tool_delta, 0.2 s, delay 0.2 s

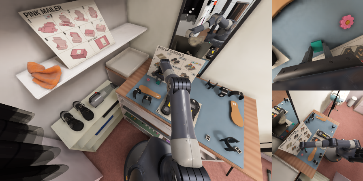R 226 682 608, 0 100 0, -66 -1 76, 35. Base. Camera 707, 0 81 59, 100 0 0

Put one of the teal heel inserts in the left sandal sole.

R517476475500501497466 B500500500
